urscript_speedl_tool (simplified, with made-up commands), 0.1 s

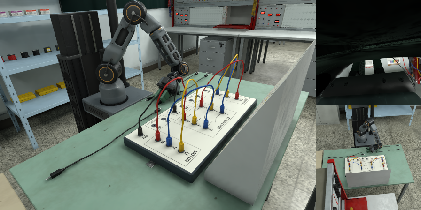R -8 404 848, -55 50 -67, 77 0 -64, 22. Base. Camera 431, -2 46 89, 100 5 0

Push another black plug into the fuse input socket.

speedl(in_tool([0.000, 0.000, 0.000, 0.00, 0.00, 0.00]), a=5)
rq_move(196)
set_base([0.000, 0.000, 0.00])
